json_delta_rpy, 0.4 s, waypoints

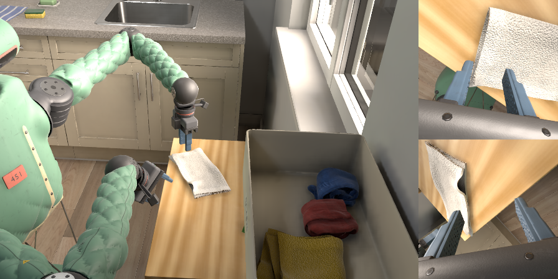R 486 165 68, 25 62 -74, -36 -65 -67, 68. L 466 433 57, 2 -5 -100, 70 -72 5, 40. Camera 897 -751 933, -23 79 -56, 96 29 3

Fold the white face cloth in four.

{"right": {"position": {"x": -28.4, "y": -25.4, "z": -5.9}, "rotation": {"roll": 14.5, "pitch": -10.3, "yaw": 11.0}, "grip": 0.67}, "left": {"position": {"x": 7.0, "y": 3.2, "z": -4.0}, "rotation": {"roll": -0.4, "pitch": -1.7, "yaw": -4.8}}}
